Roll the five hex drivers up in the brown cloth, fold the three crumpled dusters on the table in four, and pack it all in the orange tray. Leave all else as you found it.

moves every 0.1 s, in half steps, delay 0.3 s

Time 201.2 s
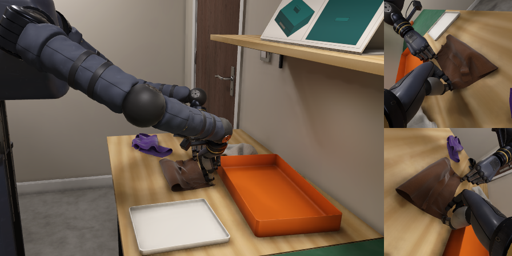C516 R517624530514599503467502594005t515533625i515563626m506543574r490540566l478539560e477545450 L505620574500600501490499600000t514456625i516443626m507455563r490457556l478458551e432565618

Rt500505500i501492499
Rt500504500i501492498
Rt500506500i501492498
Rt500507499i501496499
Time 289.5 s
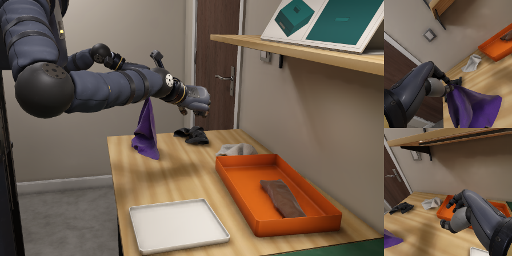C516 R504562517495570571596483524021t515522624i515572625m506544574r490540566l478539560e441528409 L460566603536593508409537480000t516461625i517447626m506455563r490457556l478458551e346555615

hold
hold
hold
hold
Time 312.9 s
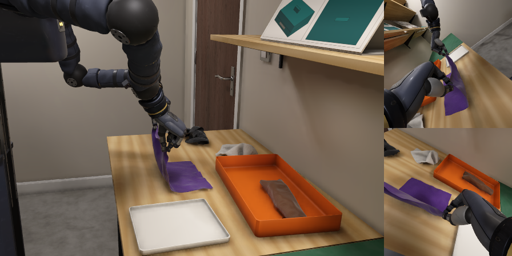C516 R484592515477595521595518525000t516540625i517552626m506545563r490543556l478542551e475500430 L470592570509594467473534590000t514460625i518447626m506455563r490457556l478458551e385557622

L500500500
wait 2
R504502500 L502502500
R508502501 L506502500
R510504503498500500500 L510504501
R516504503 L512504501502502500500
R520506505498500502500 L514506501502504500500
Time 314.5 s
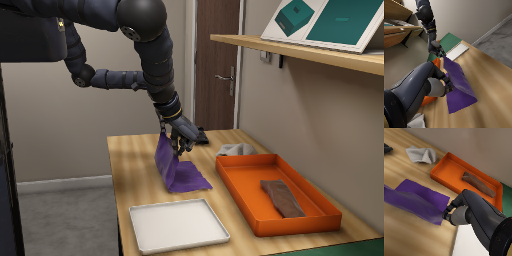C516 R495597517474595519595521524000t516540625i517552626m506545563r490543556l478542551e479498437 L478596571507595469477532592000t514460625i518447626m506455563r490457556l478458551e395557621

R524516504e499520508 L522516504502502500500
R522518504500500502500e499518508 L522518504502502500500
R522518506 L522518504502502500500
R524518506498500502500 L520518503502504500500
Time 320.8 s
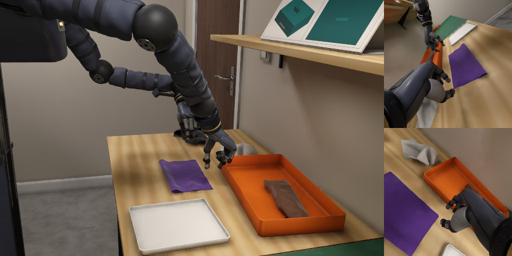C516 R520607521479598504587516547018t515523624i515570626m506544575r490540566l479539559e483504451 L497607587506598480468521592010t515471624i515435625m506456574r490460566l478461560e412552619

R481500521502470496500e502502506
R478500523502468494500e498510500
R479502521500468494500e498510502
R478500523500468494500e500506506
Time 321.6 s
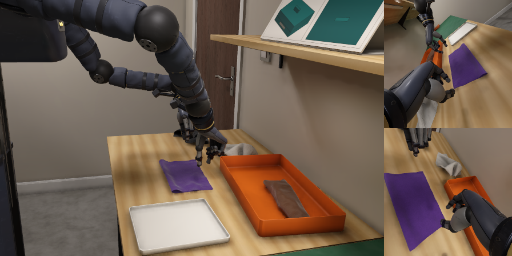C516 R512607529486599497560511580018t515523624i515570626m506544575r490540566l479539559e484505454 L497607587506598481468521592010t515471624i515435625m506456574r490460566l478461560e412552619

R478502523500468496500e497512508
R478504523500468496500
R479506521502468494500
R479508521502468494500
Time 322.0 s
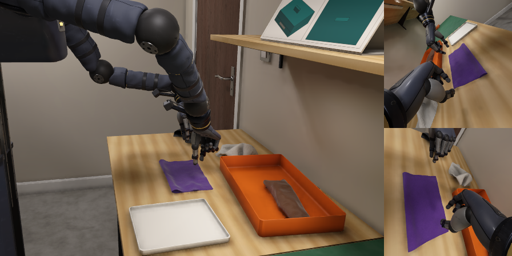C516 R508607534490599496540508591018t515523624i515570626m506544575r490540566l479539559e484507456 L497607587506598481468521592010t515471624i515435625m506456574r490460566l478461560e412552619

R479512521502466496500
R479514521504466496500
R479518519504468496500
R481518519504468496500
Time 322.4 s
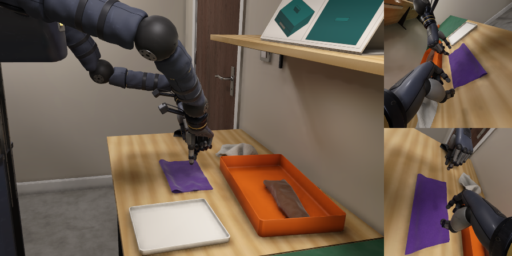C516 R503609539495600495517506598018t515523624i515570626m506544575r490540566l479539559e482512458 L497607587506598480468521592010t515471624i515435625m506456574r490460566l478461560e412552619

R481518519504468496500
R481520519504468496500
R481520519502468496500
R485522513502476498500
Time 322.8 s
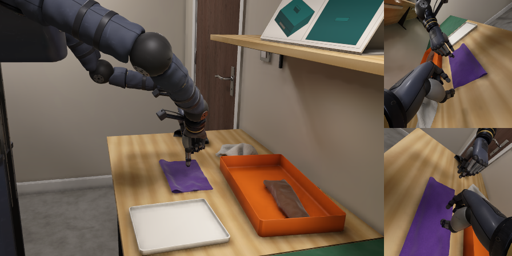C516 R499613543498600497493502600018t515523624i515570626m506544575r490540566l479539559e479521459 L497607587506598480468521592010t515471624i515435625m506456574r490460566l478461560e412552619

R491524509502484498500
R496524504
R498522502e497510514
R500516500
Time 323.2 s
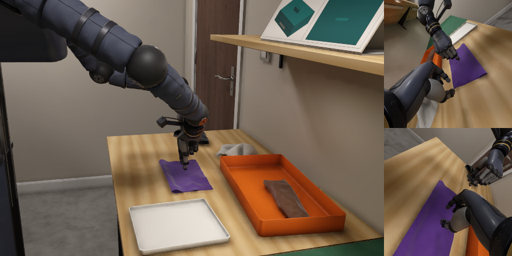C516 R496618546500600499476501597018t515523624i515570626m506544575r490540566l479539559e476527464 L497607587506598480468521592010t515471624i515435625m506456574r490460566l478461560e412552619

R502510500
hold
hold
hold
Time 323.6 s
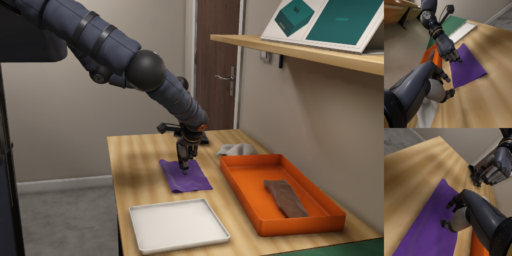C516 R496622546500600499475501597018t515523624i515570626m506544575r490540566l479539559e475529466 L497607587506598480468521592010t515471624i515435625m506456574r490460566l478461560e412552619

R500502498
R500506498
R500510498
R500510500
R500510500
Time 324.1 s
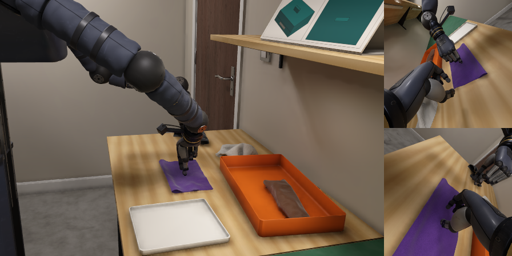C516 R496622546500600499475501597018t515523624i515570626m506544575r490540566l479539559e475529466 L497607587506598480468521592010t515471624i515435625m506456574r490460566l478461560e412552619

R500510500
hold
hold
Rt500505500i499496500
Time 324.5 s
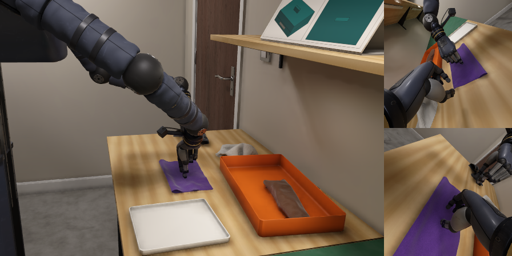C516 R496624546500600499475501597018t515523624i515569625m506544575r490540566l479539559e474531467 L497607587506598480468521592010t515471624i515435625m506456574r490460566l478461560e412552619

Rt500506500i499495500
Ri500495500
Rt500505500i500494500
Rt500505500i501494500
Rt500505500i501493500
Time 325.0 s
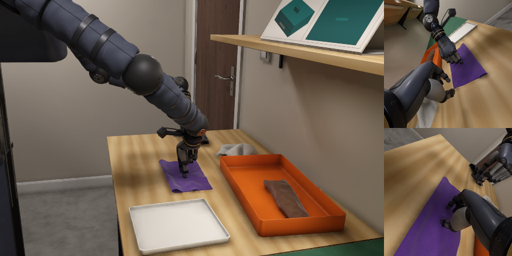C516 R496624546500600500475500597013t515527625i515566626m506544575r490540566l479539559e474531467 L497607587507598480468521592010t515471624i515435625m506456574r490460566l478461560e412552619

Rt500505500i501493500
Rt500505500i501493500
Rt500505500i501492499
Rt500506500i501491499
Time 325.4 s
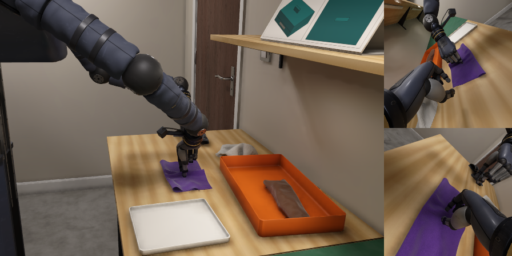C516 R496624546500600500475500597005t515532625i516561626m506544575r490540566l479539559e474531467 L497607587507598480468521592010t515471624i515435625m506456574r490460566l478461560e412552619

Rt500506499i501492498
Rt500507499i501493498
Rt501508498i501493498m501500499
Rt502517494i503484494m501500497r500501498l500500498
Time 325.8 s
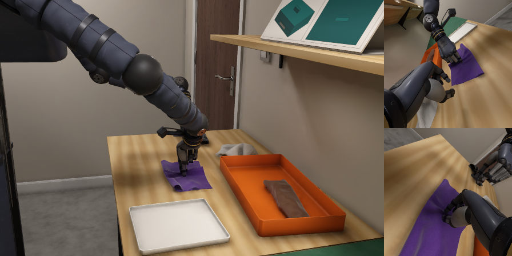C516 R496624546500600500475500597000t515536625i516555626m506544575r490540566l479539559e474531467 L497607587507598480468521592010t515471624i515435625m506456574r490460566l478461560e412552619

Rt503527488i505474488r500500497
Rt503530486i505471485m500500497l501500497
Rt503530486m500500497r500500497
Ri505471485m500500497r500500497l501501497
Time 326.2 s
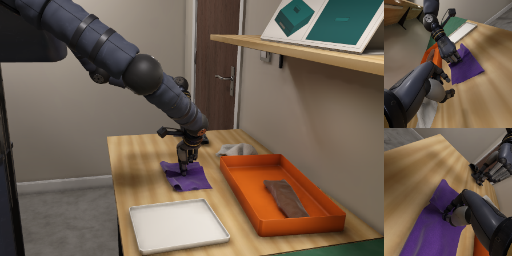C516 R496624546500600499475501597000t515538625i518552626m506544573r490540565l479539558e474531467 L497607587507598480468521592010t515471624i515435625m506456574r490460566l478461560e412552619

Rm500500497r500500497
Rm500500497r500500497l500500498
Rm500500497r500501497l500500498
Rt504529487i505472486m500500497l500500498
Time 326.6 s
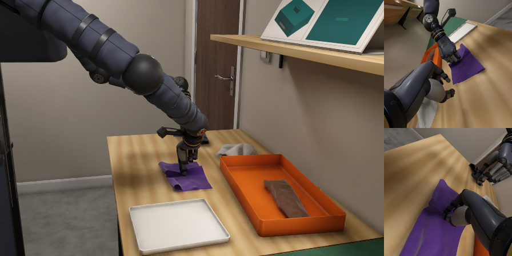C516 R496624546500600499475501597000t515539625i517552626m506544569r490540561l479540555e474531467 L497607587507598480468521592010t515471624i515435625m506456574r490460566l478461560e412552619

R500500498t504527488i505474487m500500497r500501498l500501498
R500496498t503526489i504475488m500500497
R500490498i504476489m500501498r500501498l500501499
R500482498t503525490i504477489l500501499
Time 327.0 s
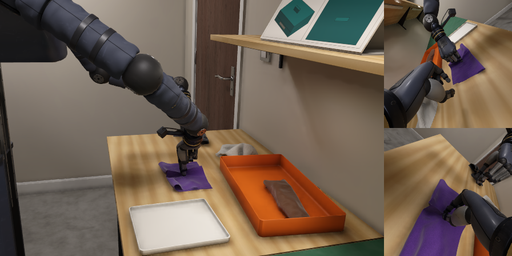C516 R496624546500600499475501597000t515538625i517551626m506544565r490541558l479540553e474531467 L497607587507598480468521592010t515471624i515435625m506456574r490460566l478461560e412552619

R500478500t503524490r499501499
R500476500r499502499
R500476500i504478490
R500478500
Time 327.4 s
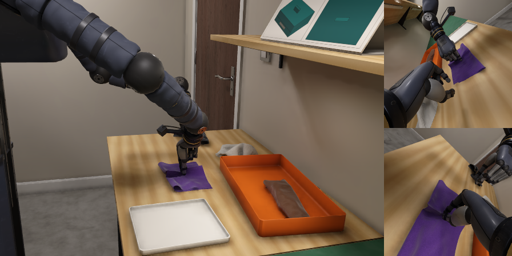C516 R496622546500600499475501597000t515538625i517551626m506545563r490542556l478541551e475529465 L497607587506598480468521592010t515471624i515435625m506456574r490460566l478461560e412552619

R500478502t503523491i504478490
R500476500
R498478500
R500480500
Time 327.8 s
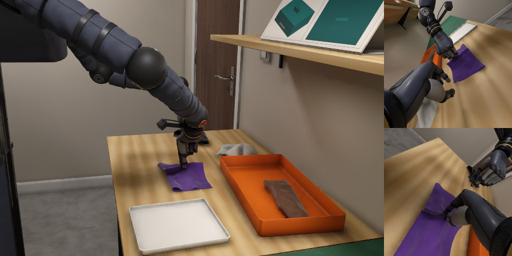C516 R496617546500600499475501597000t514538625i517552626m506545563r490543556l478542551e477526463 L497607587506598480468521592010t515471624i515435625m506456574r490460566l478461560e412552619

R500484500e508482497
R500490500
R500494502
hold
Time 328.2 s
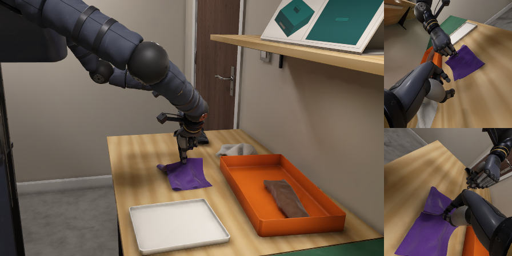C516 R496612546500600499475501597000t514538625i517552626m506545563r490543556l478542551e479522462 L497607587506598480468521592010t515471624i515435625m506456574r490460566l478461560e412552619

hold
hold
R498498500
R498494500
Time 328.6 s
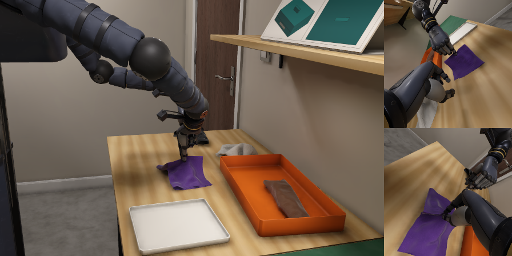C516 R496611546500600499475501597000t514538625i517552626m506545563r490543556l478542551e479522462 L497607587506598480468521592010t515471624i515435625m506456574r490460566l478461560e412552619

R500488498
R502484498
R500476500
R500470500
R500468500
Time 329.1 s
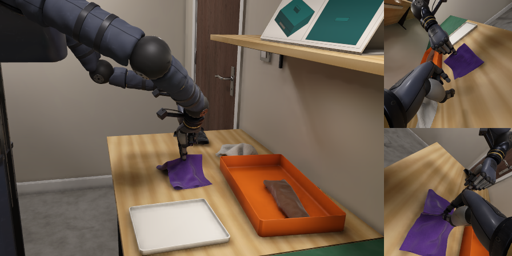C516 R496609546500600499475501597000t514538625i517552626m506545563r490543556l478542551e480520461 L497607587506598480468521592010t515471624i515435625m506456574r490460566l478461560e412552619

R500468500
R500466500
R500468500
R502470500
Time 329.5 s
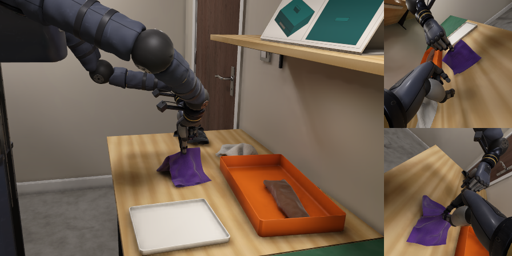C516 R496603546500600499475501597000t514538625i517552626m506545563r490543556l478542551e481516459 L497607587506598480468521592010t515471624i515435625m506456574r490460566l478461560e412552619

R502472500e508476497
R502472500500508500500e507474490
R502474498502516500500e505476486
R504478498504522500500e503474482
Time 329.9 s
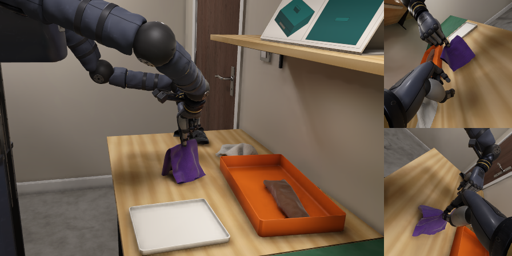C516 R496596546500600499475501597000t514538625i517552626m506545563r490543556l478542551e483511457 L497607587506598480468521592010t515471624i515435625m506456574r490460566l478461560e412552619

R504480498504524500500
R504482498504526500500
R506482498504526500500
R506484498504526500500
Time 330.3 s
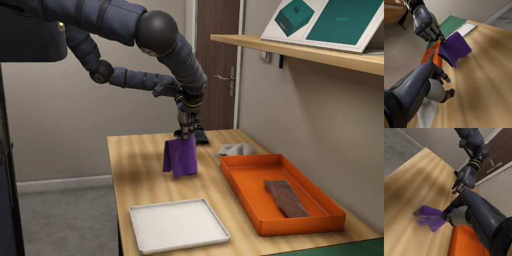C516 R497591546500600501489499599000t514538625i517552626m506545563r490543556l478542551e484506454 L497607587506598481468521592010t515471624i515435625m506456574r490460566l478461560e412552619

R506484500504526498500
R504484500504526498500
R504482500504526500500
R504484498504526500500
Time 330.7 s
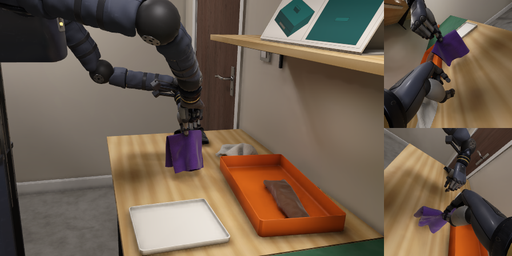C516 R498588546501600504509496600000t514538625i517552626m506545563r490543556l478542551e485500452 L497607587506598480468521592010t515471624i515435625m506456574r490460566l478461560e412552619

R506486498504524500500
R504488498504520500500
R504490498502514500500
R502494498502510500500
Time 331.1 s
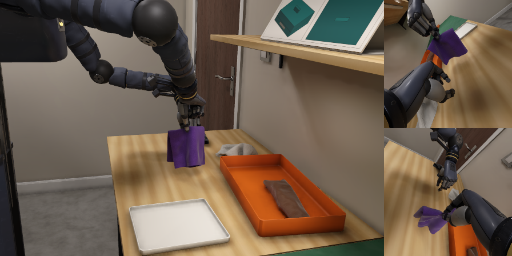C516 R499584546502600507527493596000t515538625i517551626m506545563r490543556l478542551e483503448 L497607587506598480468521592010t515471624i515435625m506456574r490460566l478461560e412552619

R502496500502506500500
hold
hold
hold
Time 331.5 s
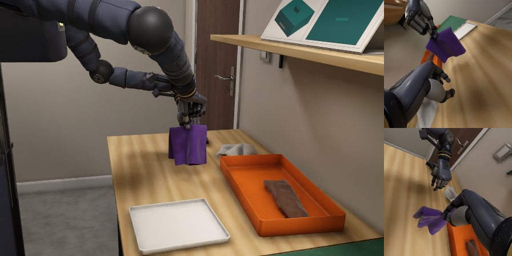C516 R500583546503600508534491593000t515538625i517551626m506545563r490543556l478542551e481506445 L497607587506598480468521592010t515471624i515435625m506456574r490460566l478461560e412552619

hold
hold
hold
hold
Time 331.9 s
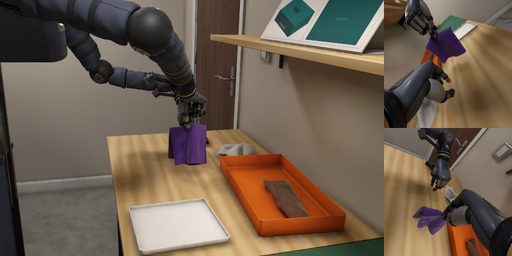C516 R500583546503600508535491593000t515538625i517551626m506545563r490543556l478542551e481506445 L497607587506598480468521592010t515471624i515435625m506456574r490460566l478461560e412552619

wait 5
R500498500 L500498500
Re502498500 Le498506506
R500498500e504500498 L500498500e497512508
Re502506496 Le495520510
Re502510494 Le495526510
R498498500e502512494 Le497530510
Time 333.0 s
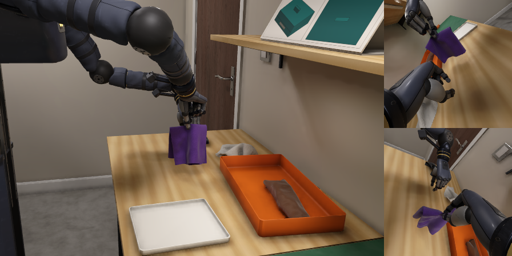C516 R500583546503600508534491593000t515538625i517551626m506545563r490543556l478542551e481506445 L497607587506598481467520592010t515471624i515435625m506456574r490460566l478461560e412553620

Re502514494 Le497532512
R500498500e502514494 Le497534512
Re502514494 Le499534512
Re502514496 Le499532510
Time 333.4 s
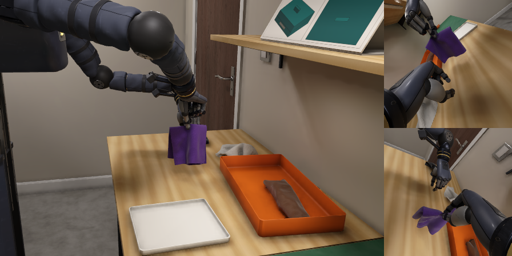C516 R500582546503600508534491593000t515538625i517551626m506545563r490543556l478542551e482509444 L497607587507598481468520592010t515471624i515435625m506456574r490460566l478461560e411559622

Re502514496 Le499528508
R500500500e500512496 Le500524506
R500500500e500508498 L500502500e500518506
Le500512504
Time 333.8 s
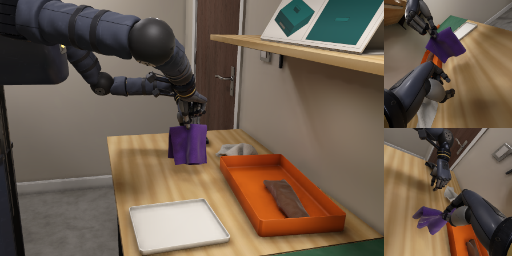C516 R500582546503600508535491593000t515538625i517551626m506545563r490543556l478542551e482512443 L497607587507598481468520592010t515471624i515435625m506456574r490460566l478461560e411566624

hold
hold
hold
hold
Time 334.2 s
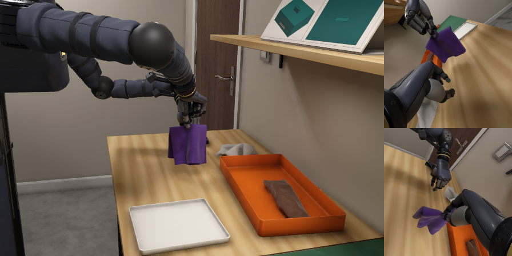C516 R500582546503600508534491593000t515538625i517551626m506545563r490543556l478542551e482513442 L497607587507598481468521592010t515471624i515435625m506456574r490460566l478461560e411569625

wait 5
R502500500500502500500
R504500500500504498500
R508500499502506498500
R514500499502508498500
R520500499502512498500
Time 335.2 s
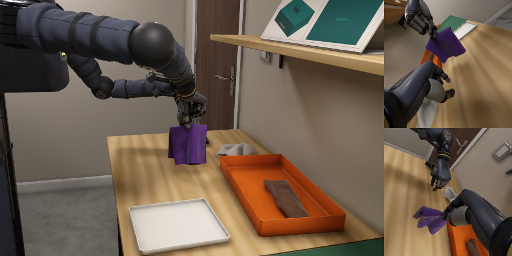C516 R500582546503600508535491593000t515538625i517551626m506545563r490543556l478542551e482514443 L497607587506598481468521592010t515471624i515435625m506456574r490460566l478461560e411569625

R522500500504516496500
R528498500504518496500
R534498498504520496500
R536498499506522494500
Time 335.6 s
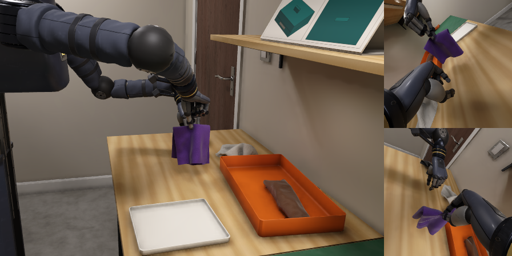C516 R504582546505599510542489590000t515538625i517551626m506545563r490543556l478542551e482516442 L497607587506598481468521592010t515471624i515435625m506456574r490460566l478461560e411569625

R538500499506524494500
R540498499506526494500
R540498501504526494500
R540498501504524494500e499516508
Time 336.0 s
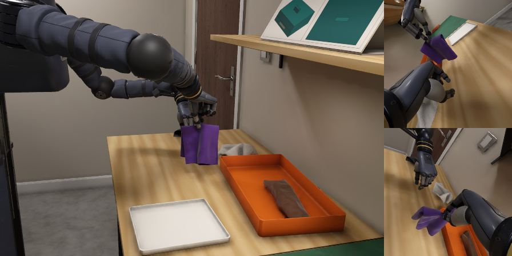C516 R511582546510599513555484582000t515538625i517551626m506545563r490543556l478542551e481521442 L497607587506598481468521592010t515471624i515435625m506456574r490460566l478461560e411569625

R540500501506524494500e501514512
R540498501506524494500
R540500499506524494500
R542500499504522494500
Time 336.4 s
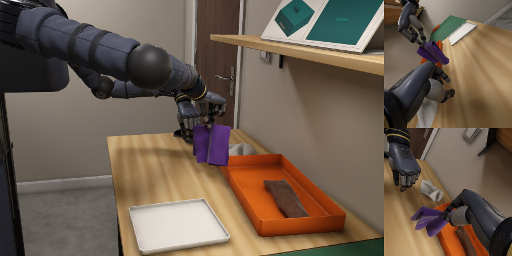C516 R520582546516598514568479570000t515538625i517551626m506545563r490543556l478542551e481524444 L497607587506598481468521592010t515471624i515435625m506456574r490460566l478461560e411569625

R544500499502522496500
R544500499502520496500
R546500499502518494500
R546502499502516494500
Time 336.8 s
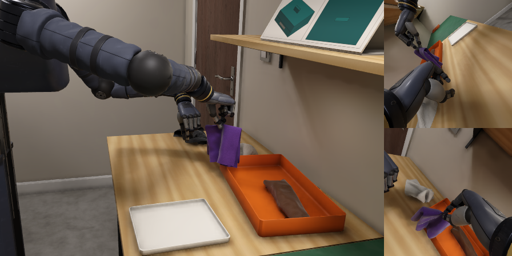C516 R529582546522596515578474556000t515538625i517551626m506545563r490543556l478542551e481528448 L497607587506598481468520592010t515471624i515435625m506456574r490460566l478461560e411569625

R548502499502516496500
R548500499502516496500e506502526
R548500499500518494500e508498531
R548500501500518494500
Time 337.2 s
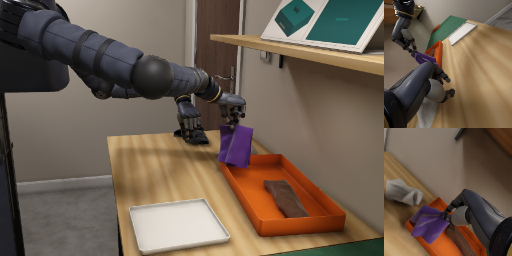C516 R540582546526595514584470545000t515538625i517551626m506545563r490543556l478542551e482531452 L497607587506598481468520592010t515471624i515435625m506456574r490460566l478461560e411569625

R546502499502516496500
R546502497502516496500
R548502499502518494500
R548502501500518494500
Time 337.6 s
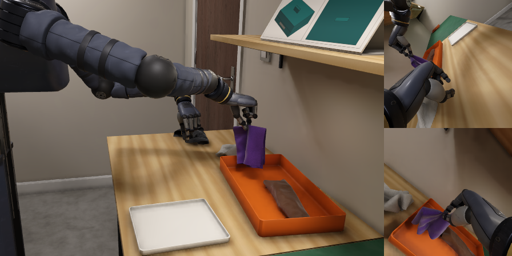C516 R550582546531594511588467534000t515538625i517551626m506545563r490543556l478542551e483531459 L497607587506598481468521592010t515471624i515435625m506456574r490460566l478461560e411569625

R546504499500516496500
R546506501502516496500
R544510501502514494500
R540516503500510494500
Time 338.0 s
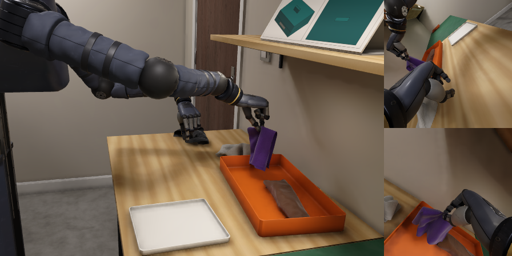C516 R561583546535593508591464522000t515538625i517551626m506545563r490543556l478542551e483533467 L497607587506598481468520592010t515471624i515435625m506456574r490460566l478461560e411569625

R536520504500506496500
R530520506500504496500
R524518504500504496500
R518516503
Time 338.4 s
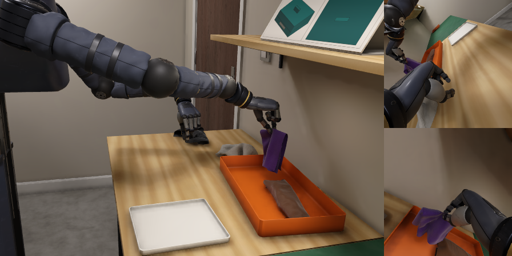C516 R570586546538592505591461514000t515538625i517551626m506545563r490543556l478542551e483534477 L497607587506598481468520592010t515471624i515435625m506456574r490460566l478461560e411569625

R514512501500502498500
R510506501500502498500
R506502500
R504500502
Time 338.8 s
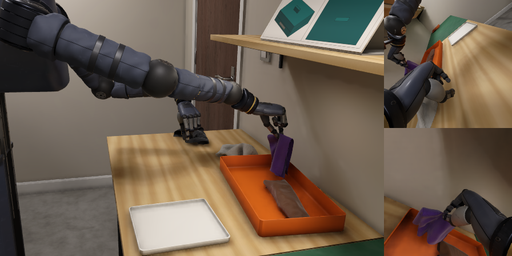C516 R575590547540592505591460512000t515538625i517551626m506545563r490543556l478542551e481536483 L497607587506598481468520592010t515471624i515435625m506456574r490460566l478461560e411569625

R502500500
hold
hold
hold
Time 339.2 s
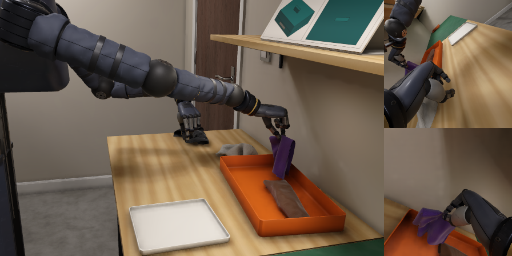C516 R577590547541591504591459511000t515538625i517551626m506545563r490543556l478542551e481536485 L497607587506598481468521592010t515471624i515435625m506456574r490460566l478461560e411569625

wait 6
R500502500
hold
R498506500
R498508500
